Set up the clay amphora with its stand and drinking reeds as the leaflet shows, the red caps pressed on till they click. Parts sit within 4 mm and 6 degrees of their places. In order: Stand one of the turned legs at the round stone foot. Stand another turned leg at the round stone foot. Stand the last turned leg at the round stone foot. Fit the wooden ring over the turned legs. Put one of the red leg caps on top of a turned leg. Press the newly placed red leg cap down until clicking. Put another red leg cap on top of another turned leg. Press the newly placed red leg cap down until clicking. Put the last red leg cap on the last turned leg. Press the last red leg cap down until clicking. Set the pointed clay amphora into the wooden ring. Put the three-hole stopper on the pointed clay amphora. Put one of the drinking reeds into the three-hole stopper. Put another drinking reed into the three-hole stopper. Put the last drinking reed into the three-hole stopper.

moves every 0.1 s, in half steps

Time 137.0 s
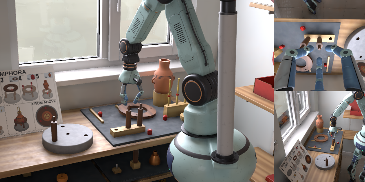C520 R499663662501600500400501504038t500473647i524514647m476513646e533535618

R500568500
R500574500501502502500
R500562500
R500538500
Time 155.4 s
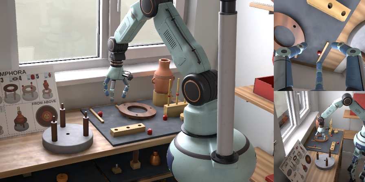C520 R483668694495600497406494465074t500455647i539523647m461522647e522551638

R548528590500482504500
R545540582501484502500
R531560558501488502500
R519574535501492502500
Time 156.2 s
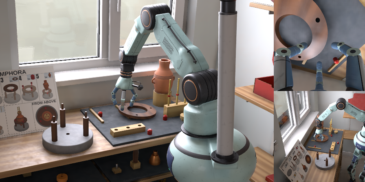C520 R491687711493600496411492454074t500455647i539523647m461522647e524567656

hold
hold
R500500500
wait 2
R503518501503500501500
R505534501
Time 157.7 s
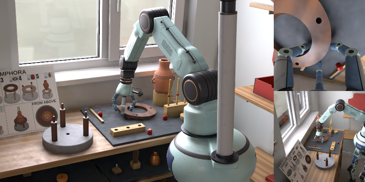C520 R492695711493600498411493454060t500462647i533519647m467519647e522571658

Rt500502499i497498499m503498499
Rt500506498i492495497m508496497
Rt500511496i487492495m513492495
Rt500514496i484490494m516490494
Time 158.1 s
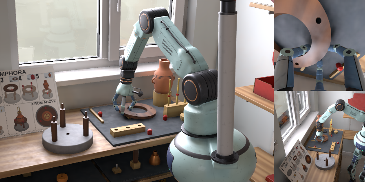C520 R492695711493600498411493454049t500465646i527517645m473517645e522571658

Ri487491495m513491496
Rt500515496i489490496m511491496
Rm509490496
Ri490490496
R500496500
R500476500
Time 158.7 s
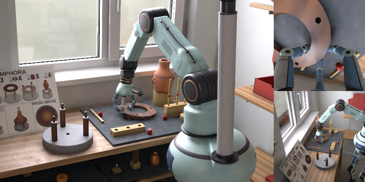C520 R492695711493600498411493454047t500465646i525517645m475517645e522571658

R496452498t500514496i491489496m508489496
R477434481502504499500
R457430463501510497500
R438442449501512497500i492489497m508490497
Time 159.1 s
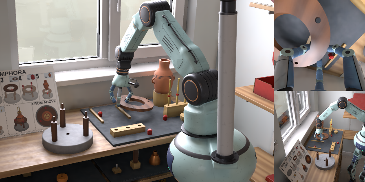C520 R485680705493600499409493459047t500464647i525516645m475515645e522562651

R427456437500514496500
R423464435500516496500
R422466433500516496500t500516495i493489496m507490497
R425466434500514496500
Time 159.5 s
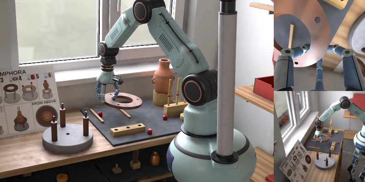C520 R468673690496600499405496470047t500464647i525515646m475515645e516557640

R422464433500514496500
R422464433501516495500
R422466433500516496500
R423466435501514497500i494489496m506489497
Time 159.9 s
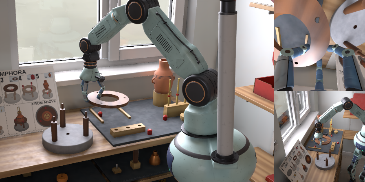C520 R451665675499600500402499481047t500463647i525515645m475515645e509556630

R423466435501514497500
R422464433500516496500
R420464434500516496500
R423466435501516497500i495489497m506490497
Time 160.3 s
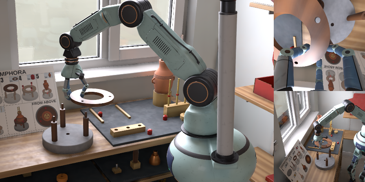C520 R436658662501600501400501492048t500463647i525515645m474514645e502558622

R426468435501516497500
R423466435500514496500
R424472436500514496500
R432494443501514497500i496489497m505490497
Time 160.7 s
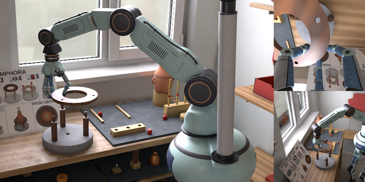C520 R417651646504600501400504505048t500463647i525515645m474514645e494564616

R447518455501510497500
R469530472
R490532492498502501500
R500520500
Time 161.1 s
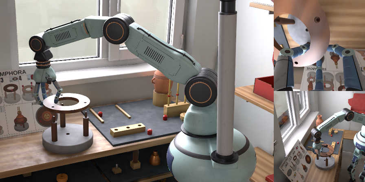C520 R412657641505600500400505509048t500463647i526514645m474514645e488572614

hold
hold
R500500500
hold
R500500500501500497500
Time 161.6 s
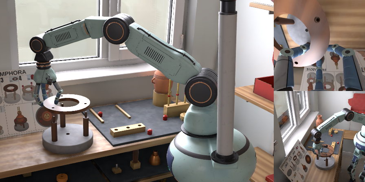C520 R412657641504600500400504509048t500463647i526514645m474514645e488572614

hold
hold
R502498499
hold
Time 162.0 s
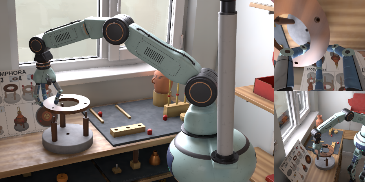C520 R412657641505600500401505509048t500463647i526514645m474514645e488573614

R502500499
R502510499500500500500
R503518498
R503520498
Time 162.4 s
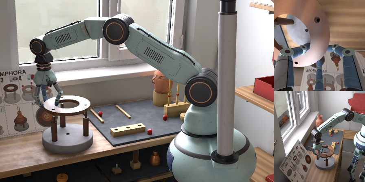C520 R412660641505600500400505509048t500463647i526514645m474514645e488573614

R502518499
R500516500
R500518500500500500500
R500520500
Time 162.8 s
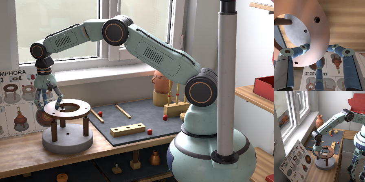C520 R412664641505600500400504509048t500463647i526514645m474514645e487574614

R500524500
R502524499
R502520499
R500510500
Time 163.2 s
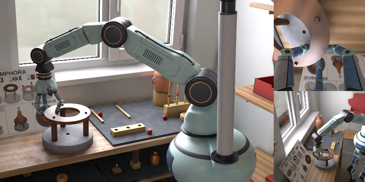C520 R412669641504600500400504509048t500463647i526514645m474514645e486576615

hold
hold
R502500499500500500500t500514496i496494498m504494498
Rt500505499i499497500m501497500
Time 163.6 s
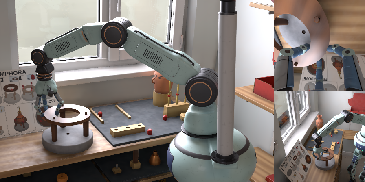C520 R412670641504600501400504509048t500463647i526515645m474515645e486576615

Rt500499500i501500500m499500500
Rt500497500i503501500m497501500
R500500500t500495500i505502500m495502500
Rt500493500i511506501m489506501
Rt500496500
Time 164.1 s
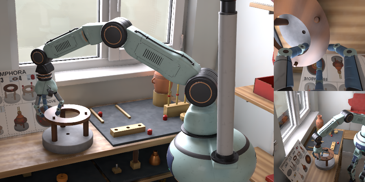C520 R412669641504600500400504509056t500458647i529516646m471516645e486576615

Rt500500499i506504501
hold
Rt500501500
hold
hold
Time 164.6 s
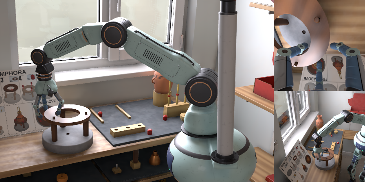C520 R412670641504600500400504509070t500457647i537521647m463521646e486576615

R500476500
R502450503
R511430514498496501500
R526426531498492501500t500506500i495497500m505497500
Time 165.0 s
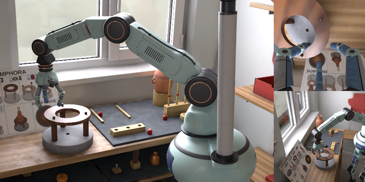C520 R414658643504600500400504506070t500457647i537521647m463521646e489571615

R545452555500488500500t500512500i489494500m510494500
R559488574500484500500t500512500m510494500
R565510580498482501500t500511500i491495500m510495500
R566516582498480501500t500508498i490494497m510495498
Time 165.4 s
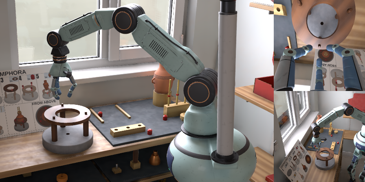C520 R427656659503600500400503494043t500471647i526515647m474515646e497563621

R568520581500480500500t500503500i497498500m503499500
R566520577501482502500t500508497i490494496m509495496
R564520578501482502500t500516494i482490492m518490492
R566522582500482500500t500498501i502501501m498501501
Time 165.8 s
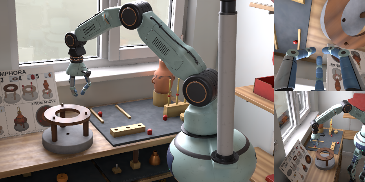C520 R442660677502600500402502479014t500483642i512507641m487508641e503561629

R567522579500482500500m493504504
R567520579499482503500i512507505
R564524578499482503500
R562532575500482500500
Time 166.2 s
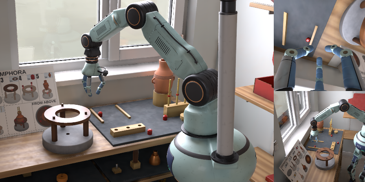C520 R456665694500600499406500466037t500473647i523513646m477513647e509562638

R555552567500484500500
R546570556501488502500
R532582537501492502500
R517582520502496499500
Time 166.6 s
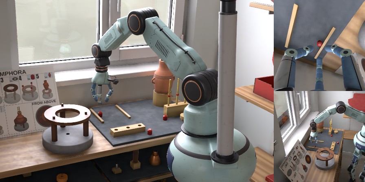C520 R465681705500600499409499458038t500473647i523513646m477513647e511570648

R507564508502498499500
R500540500
R501520497
hold
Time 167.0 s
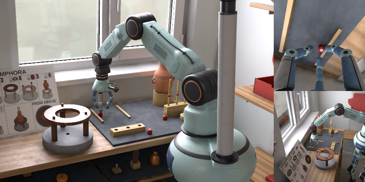C520 R465689706500600500410500457038t500473647i523513646m477513647e509576651

R500500500
hold
hold
R500518500
R501534502
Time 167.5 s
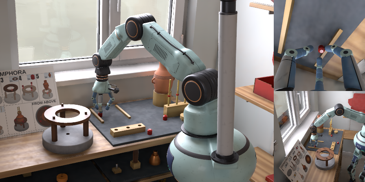C520 R465692706500600500409500457038t500473647i523513646m477513647e509577651

R499536503
R500526500t500501500m501499500
R499514498t500505498i495497498m506496498
R499506498t500505500i496498500m504498500
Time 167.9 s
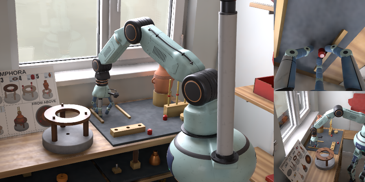C520 R465697706500600500409500457032t500475646i521512646m480512646e507581652

R497500499t500503499i496498499m504498499
R495500499t500506498i492496497m508496497
R493500497t500501500i499500500m501499500
Rt500505499i495497498m506496498
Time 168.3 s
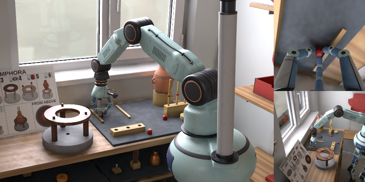C520 R464697705500600500409500457022t500479645i516509644m484509645e507581652

Rt500509497i490494496m511494495
Rt500510496i488493495m512493494
R497500499t500511495i486492493m514492492
Rt500511495
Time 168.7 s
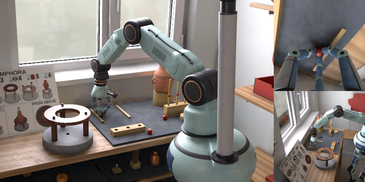C520 R464697705500600500409500457016t500482645i514508644m487507644e507581652

R500500500
Rm512493493
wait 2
R500474500
R498446497
